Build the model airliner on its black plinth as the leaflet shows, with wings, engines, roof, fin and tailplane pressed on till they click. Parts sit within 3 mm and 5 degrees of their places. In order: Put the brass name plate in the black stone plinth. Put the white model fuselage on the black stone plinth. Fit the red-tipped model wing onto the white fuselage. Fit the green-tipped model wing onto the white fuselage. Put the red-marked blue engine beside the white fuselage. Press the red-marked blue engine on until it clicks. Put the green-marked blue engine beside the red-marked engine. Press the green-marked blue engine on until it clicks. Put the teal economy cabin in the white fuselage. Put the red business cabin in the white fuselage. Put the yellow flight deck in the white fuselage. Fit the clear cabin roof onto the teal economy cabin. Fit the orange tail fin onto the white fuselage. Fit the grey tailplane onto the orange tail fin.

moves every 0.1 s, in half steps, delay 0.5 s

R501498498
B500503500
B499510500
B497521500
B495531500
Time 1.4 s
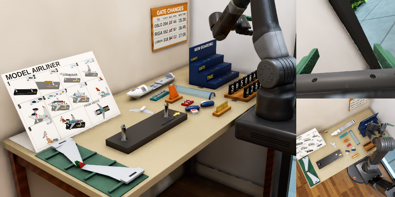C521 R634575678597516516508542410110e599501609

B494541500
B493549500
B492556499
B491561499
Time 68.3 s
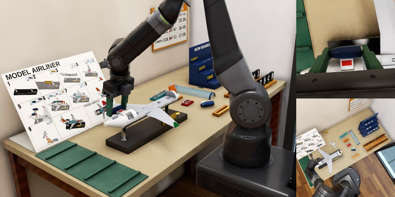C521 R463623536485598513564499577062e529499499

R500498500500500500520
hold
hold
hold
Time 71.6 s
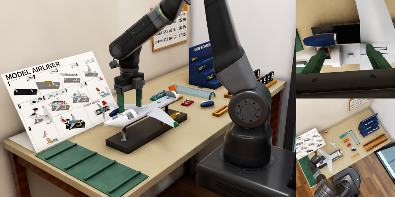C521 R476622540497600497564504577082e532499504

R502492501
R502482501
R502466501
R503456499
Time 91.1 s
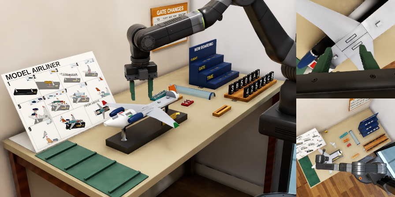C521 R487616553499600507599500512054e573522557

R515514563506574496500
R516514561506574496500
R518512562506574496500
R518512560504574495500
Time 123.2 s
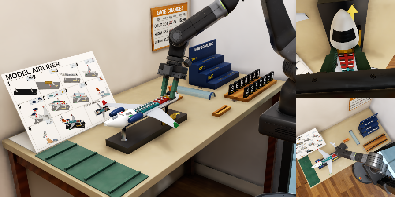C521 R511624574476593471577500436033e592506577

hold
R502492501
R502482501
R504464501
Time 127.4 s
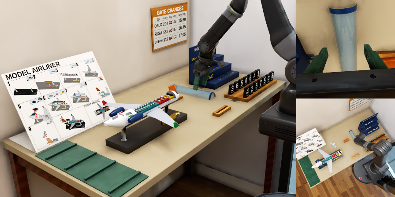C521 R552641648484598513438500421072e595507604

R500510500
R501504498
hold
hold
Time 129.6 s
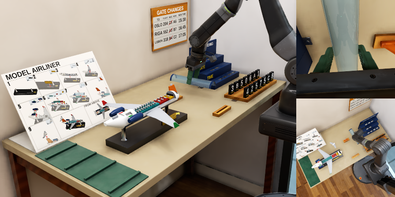C521 R545630652484598513439500421050e600504602

R450488399498454499500
R450488399498454499500
R450488399497454501500
R452488399499454502500
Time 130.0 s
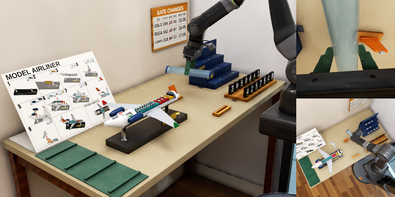C521 R538620639481598510457501410050e605501594

R452486399500454500500
R452488399498454499500
R452488399497454501500
R452488399499454502500
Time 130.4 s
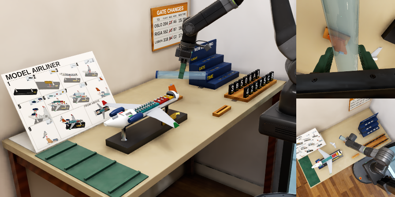C521 R527618617480598502489500401050e603500586

R452486399500454500500
R451488401500454500500
R453488402498454499500
R455488403497456501500
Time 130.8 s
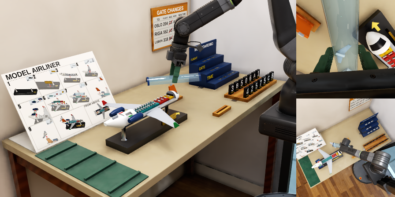C521 R516615596480598496523500403050e599502580

R457490408497458501500
R464498423500464500500
R474510444500474500500
R485518465499484502500
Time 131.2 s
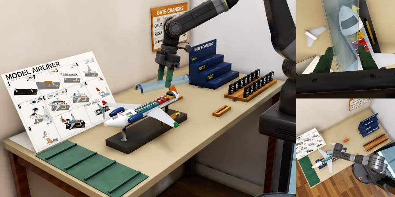C521 R505613575484598490555500416050e593505573

R495518485
R501510498
R502502501
R504498501500500500500
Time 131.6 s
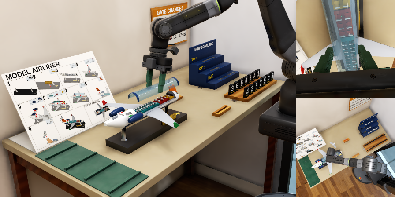C521 R497613558487598486575500433050e586510566

hold
R502498501
R500502500
R501508498497500503500
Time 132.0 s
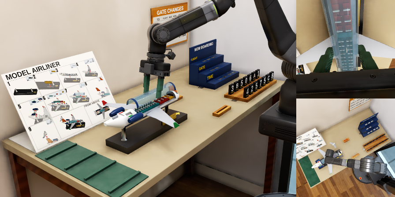C521 R496616556487598485577500436050e584511565

R501514498494500504500
R501518498491500507500
R503518499491498507500
R504510501493500506500
R505504504
R505502504500500500500
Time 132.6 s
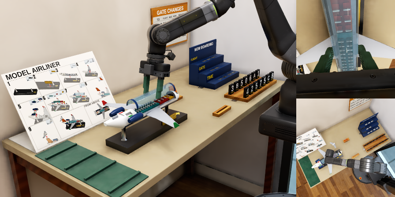C521 R496617556486598483577500436050e583512565

R503504503503500497500
R503508503507500494500
R502512501509500493500
R502512501508500495500
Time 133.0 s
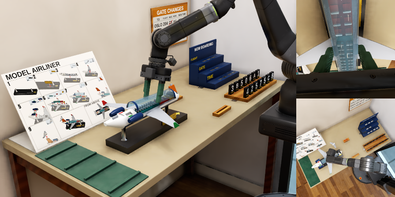C521 R496621556482596478577500436050e583511567

R503510499505500498500
R503506499
R503504499
hold
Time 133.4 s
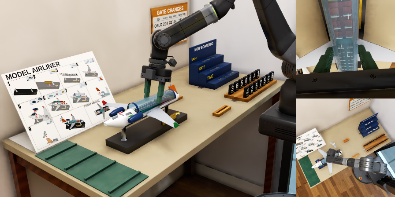C521 R496622556485597481577500436050e581513565

R502500501500500500500
hold
hold
R502504501
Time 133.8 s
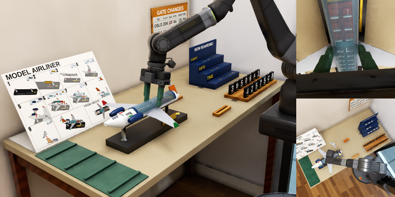C521 R496625556487598485577500436050e580514565

R502508501
R502512501
R502518501
R502520501
R502524501
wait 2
R503516499
R503510499
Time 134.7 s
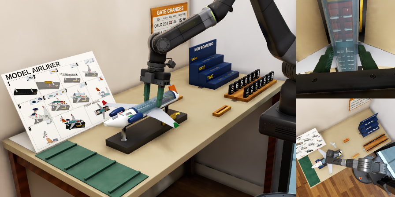C521 R496625556487598485577500436050e580514565

R503506499
R503502499
hold
hold
R502498501
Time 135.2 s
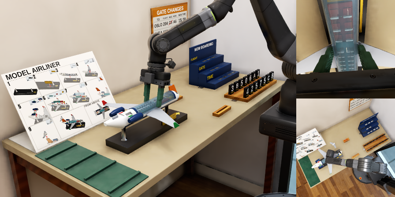C521 R496625556487598484577500436050e580514565

hold
hold
hold
R502498501500500500516
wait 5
R503496499
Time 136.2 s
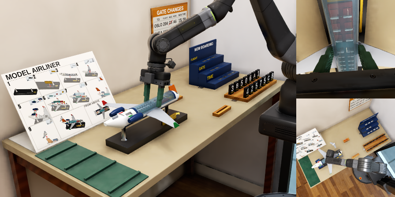C521 R496625556487598484577500436050e580514565

R503486499
R502472501
R503452503500502500500
R505444510503512499500
R510450525504526495500
R515468540505540493500
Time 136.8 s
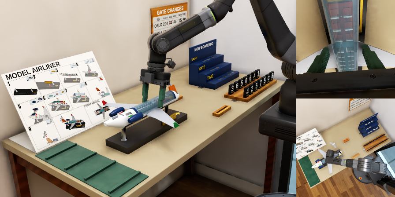C521 R496624556487598485577500436066e581514565

R519486554505556491500
R523500560507566488500
R523504564507570488500
R523504564505570487500
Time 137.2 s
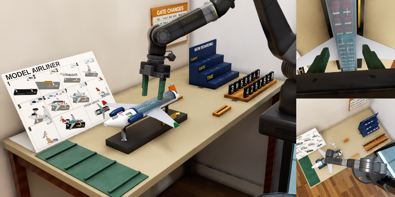C521 R496615557487598486573500431066e585510566

R526504563503570486500
R526506563501570485500
R525506560499570485500
R525504560498572487500
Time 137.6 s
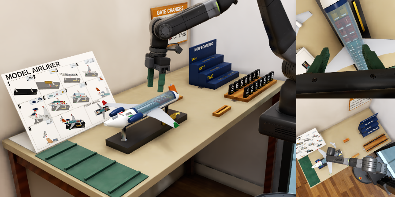C521 R500613569491599495538499407066e587509569

R525504560496572488500
R525504558494570487500
R524504558491570488500
R522504557491570490500
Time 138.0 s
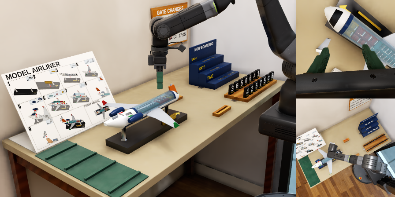C521 R505614582500600499487499401066e585510574

R524504558488570491500
R522504555488570491500
R520504556488570493500
R520504556487570495500
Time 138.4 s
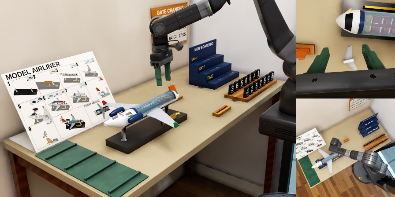C521 R510615595508599493439500421066e584511581

R520502556485570499500
R518502556487570502500
R517502557487570502500
R515506559487568502500
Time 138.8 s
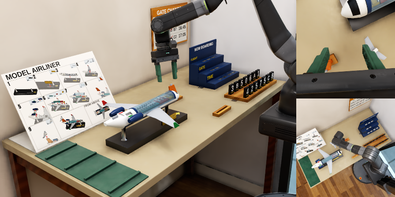C521 R514616606508598481407500463066e584511590

R514508556488566504500
R512510549490558505500
R510516538493544506500
R506522524497528503500
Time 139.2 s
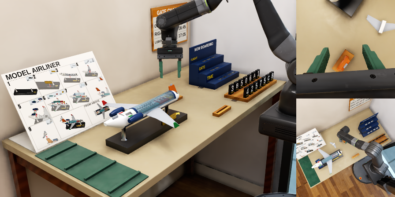C521 R518617619495595470401499514066e589510598

R505522510499512502500
R501514503
R502506501500500500500
hold
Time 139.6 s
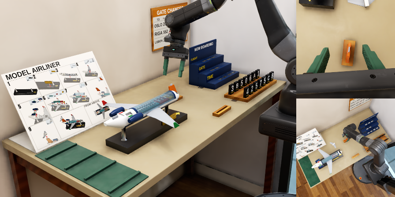C521 R520620630478592467418500557066e592509604

hold
hold
R503508499500500500464
R503518497
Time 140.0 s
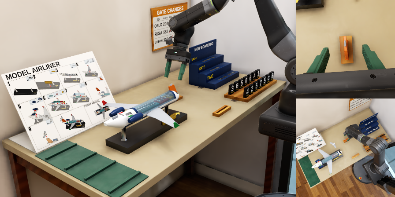C521 R520624632474591469423500564066e592510605

R503534497500502500500
R503546499
R502552501
R503550499
R503544499
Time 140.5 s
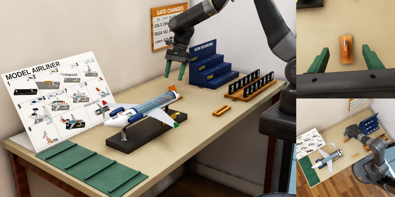C521 R521625632474591468423500564064e591510606

R503538499
R502526501
R500514500
R501504498
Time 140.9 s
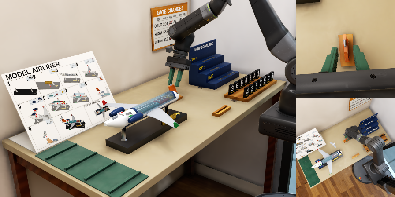C521 R521635632474591469423500564030e586515609

hold
hold
R502498501
hold
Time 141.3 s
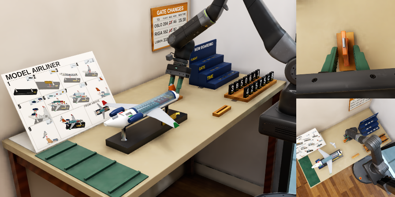C521 R521642632474591469423500564030e582518610

hold
R503498499500500500470
hold
hold
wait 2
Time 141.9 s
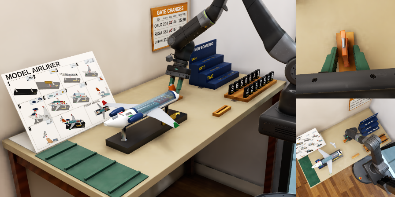C521 R521643632474591469423500564030e582518610

hold
R500490500
R500478500
R503454499
R503426499
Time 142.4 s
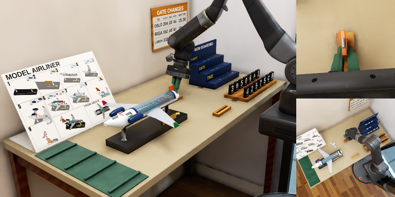C521 R521643632474591469423500564006e582518610

R503404499
R501394498
R497402486
R486420467
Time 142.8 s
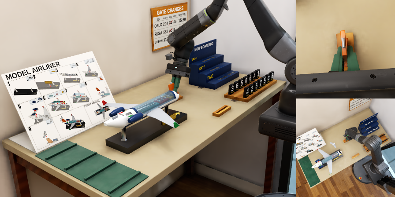C521 R521638632474591469424500564006e585515609

R476448442
R466472419
R459488402
R458496395499500502500
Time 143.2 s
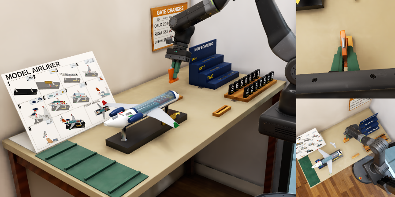C521 R520617631474591469424500564006e595507603

R458498395
R458498395
R456496394
R456496394
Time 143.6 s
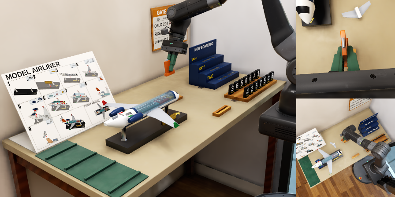C521 R513610615475592469423500564006e596505594

R457498397
R457498397
R458498395
R458496395
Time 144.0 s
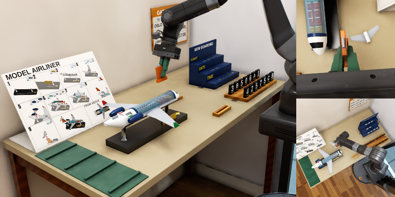C521 R503610593474591469424500564006e593505585

R458496395
R459496398
R457496397
R457496397
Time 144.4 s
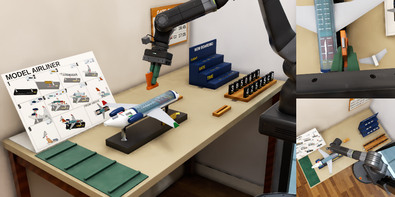C521 R493610570474591469423500564006e588508576

R458498395
R458498395
R461498403
R466500417
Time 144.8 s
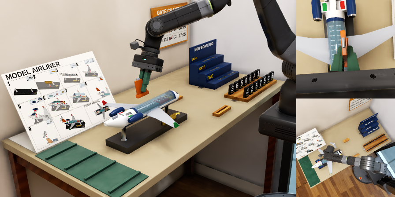C521 R483610548474591469423500564006e582513566

R475502440
R486504463
R495504485
R499500496
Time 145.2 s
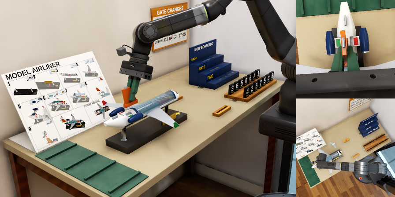C521 R474610526474592469423500564006e575520555

hold
hold
hold
hold
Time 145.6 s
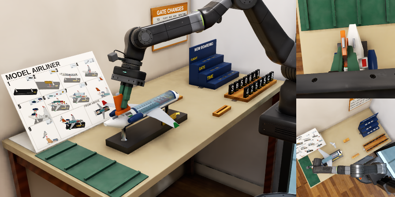C521 R470611517474591469423500564006e571525551

hold
R503498503
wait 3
R496498501
R485498501
R476498502
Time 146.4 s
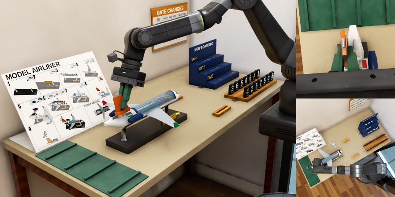C521 R470611517474591469423500564006e571525551

R472498500
R478500501
R489504500500500500500
R497506501
R502508501
